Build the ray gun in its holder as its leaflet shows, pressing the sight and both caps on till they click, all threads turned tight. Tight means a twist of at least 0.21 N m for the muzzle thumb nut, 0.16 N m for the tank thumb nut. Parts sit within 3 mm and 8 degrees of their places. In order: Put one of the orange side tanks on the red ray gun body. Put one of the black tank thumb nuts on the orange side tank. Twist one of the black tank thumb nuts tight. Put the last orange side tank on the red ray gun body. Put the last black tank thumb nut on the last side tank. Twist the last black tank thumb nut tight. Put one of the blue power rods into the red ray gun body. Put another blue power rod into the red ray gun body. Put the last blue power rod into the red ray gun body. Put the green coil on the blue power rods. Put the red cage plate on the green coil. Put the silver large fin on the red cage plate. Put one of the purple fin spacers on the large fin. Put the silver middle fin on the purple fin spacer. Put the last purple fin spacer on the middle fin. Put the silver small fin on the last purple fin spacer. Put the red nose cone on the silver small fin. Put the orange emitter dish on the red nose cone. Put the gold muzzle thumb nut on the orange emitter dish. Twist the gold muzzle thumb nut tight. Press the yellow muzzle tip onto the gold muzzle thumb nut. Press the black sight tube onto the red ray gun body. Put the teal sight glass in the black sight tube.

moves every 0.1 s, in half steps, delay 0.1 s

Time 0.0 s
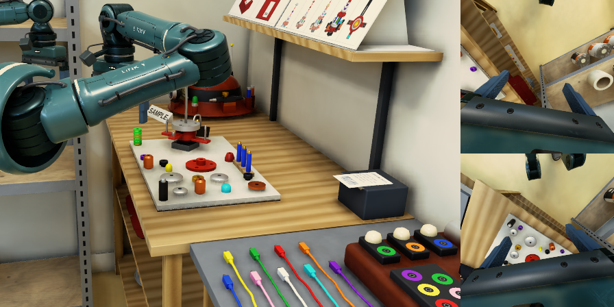C519 R442576538499600500409499541110e492532482 L381580600499600500408500540110e310535577

hold
R500496500 L500498500
R500490500e500490500 L500490500e500490500
R500478500e500478500 L500478500e500476500
R500468500e500466500 L500466500e500464500
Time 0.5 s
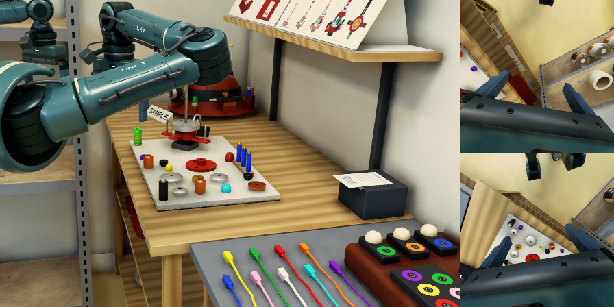C519 R442574538499600500409499541110e492530482 L381578600499600500408500540110e310532577

R500458500e500460500 L500458500e500460500
R500450500e500454500 L500450500e502456499
R500448500e498454501 L500448500e502454499
R500452500e500456500 L500452500e502456499
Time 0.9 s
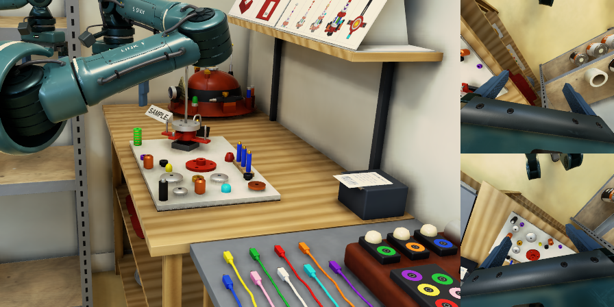C519 R442564538499600500409499541110e491521482 L381568600499600500408500540110e310523576

R500456500e500458500 L500458500e500458500
R500458500e500458500 L500458500e500458500
R500462500e500458500 L500460500e500460500
R500460500e500458500 L500458500e500460500
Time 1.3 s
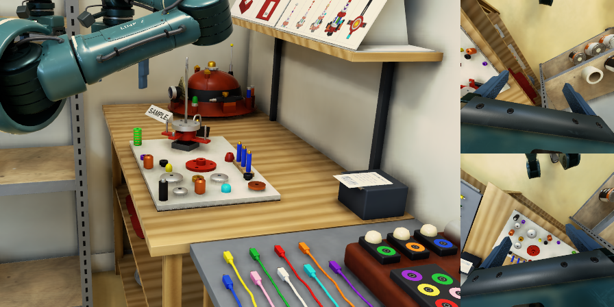C519 R442555538499600500409499541110e491512482 L381559600499600500408500540110e310514576

R500460500e500460500 L500462500e500460500
R500460500e500460500 L500462500e500460500
R500462500e500460500 L500462500e500460500
R500460500e500460500 L500460500e500460500
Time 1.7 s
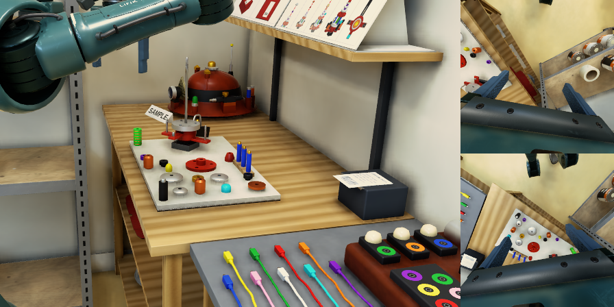C519 R442547538499600500409499541110e491504482 L381551600499600500408500540110e310506576

R500460500e500460500 L500460500e500460500
R500460500e500460500 L500460500e500460500
R500460500e500460500 L500460500e500460500
R500460500e500460500 L500460500e500460500
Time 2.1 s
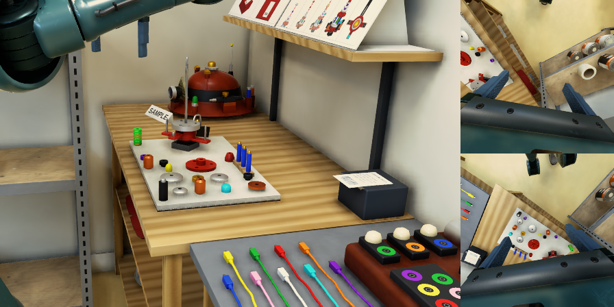C519 R442538538499600500409499541110e491495482 L381542600499600500408500540110e310497576

R500462500e500462500 L500462500e500460500
R500464500e500462500 L500462500e500462500
R500462500e500462500 L500462500e500462500
R500462500e500462500 L500462500e500462500
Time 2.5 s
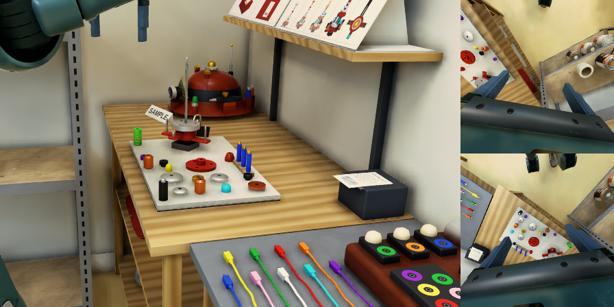C519 R442530538499600500409499541110e491487482 L381534600499600500408500540110e310489576

R500464500e500462500 L500466500e500464500
R500472500e503466500 L500472500e498466501
R500482500e503476500 L500484500e498476501
hold
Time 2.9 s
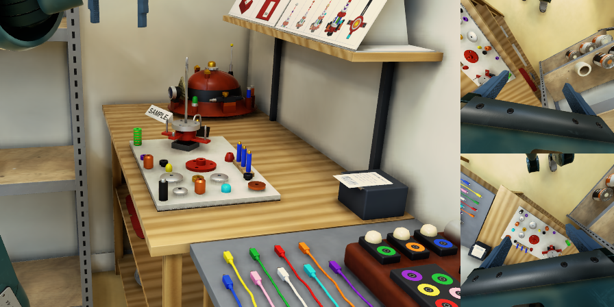C519 R442524538499600500409499541110e492480482 L381528600499600500408500540110e310482577

hold
L500498500
hold
hold
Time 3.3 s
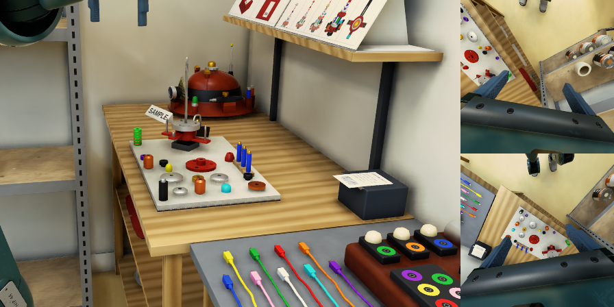C519 R442524538499600500409499541110e492480482 L381528600499600500408500540110e310482577

B500500499
B500500495
B501499488
B501499480
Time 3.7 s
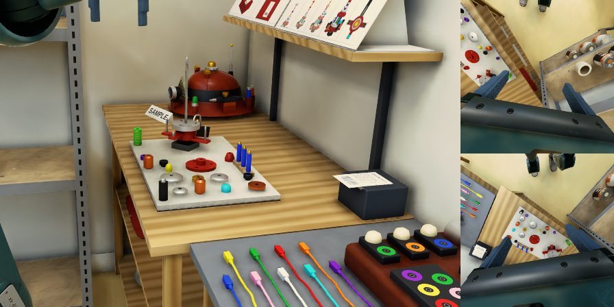C519 R443524537500600500409499542110e492480480 L383528600499600500409500542110e312482577

B501498471
B501498464
B502498457
B502498450
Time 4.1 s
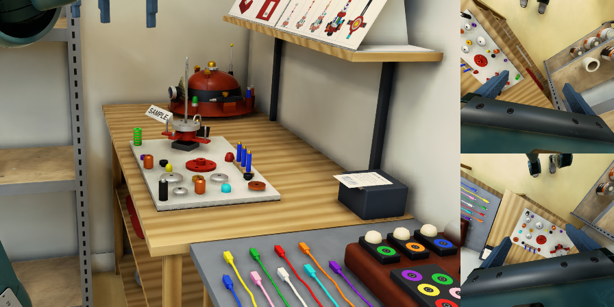C519 R450524529500600500414499551110e493480467 L397528597499600500414500550110e324482582

B503497443
B503496437
B503496432
B503496427
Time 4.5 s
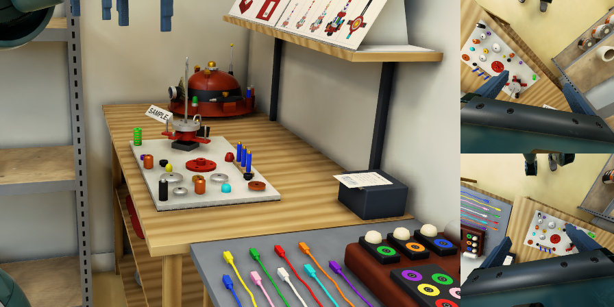C519 R462524513500600501425499566110e493480445 L422528590499600500424500565110e347482588

B503496424
B503495420
B503495418
B503495415
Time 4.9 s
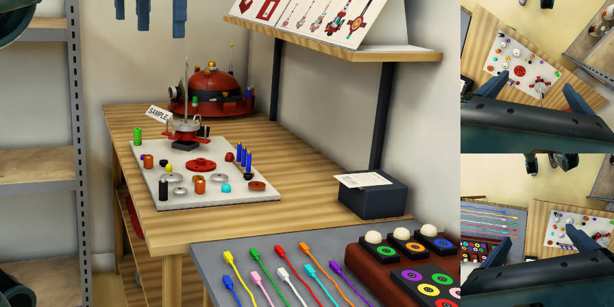C519 R472524490500600501441499581110e487480416 L450528574499600500441500581110e377482590

B503496413
B504496413
B504495414
B504495416
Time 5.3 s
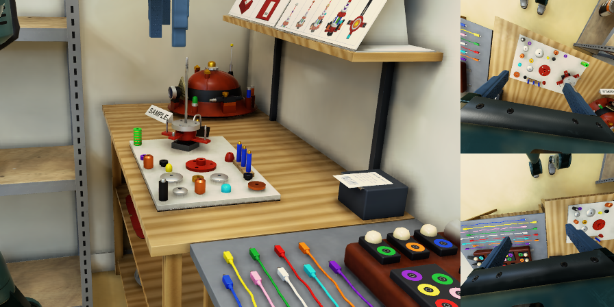C519 R476524463500600501464499593110e472480388 L477528550499600500463500593110e410482583

B503495417
B503496419
B503496422
B503496427
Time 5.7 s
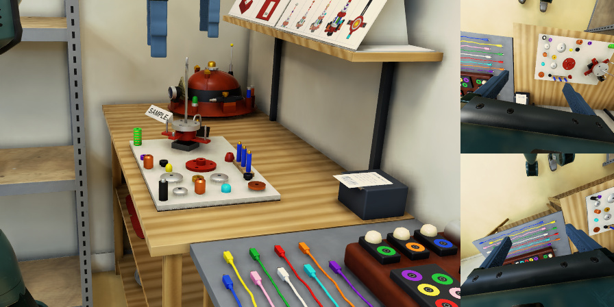C519 R474524437500600501487499599110e453480365 L495528522499600500486499599110e438482570

B503496431
B503496437
B503497442
B502497448
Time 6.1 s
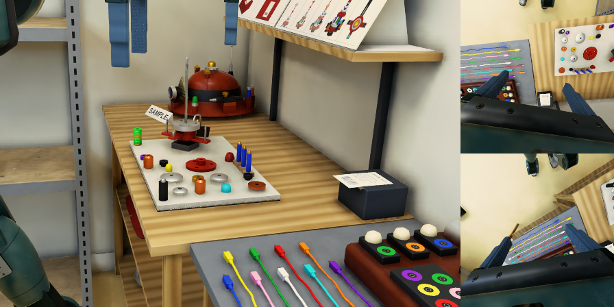C519 R469524417500600501506499600110e434480351 L505528496499600501505499600110e458482555

B502498455
B501498463
B501498471
B501499478
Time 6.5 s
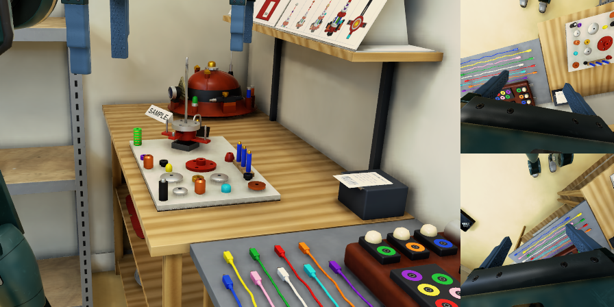C519 R463524406500600501517499599110e421480344 L508528481499600501517499599110e468482544

B501499486
B500500493
hold
hold
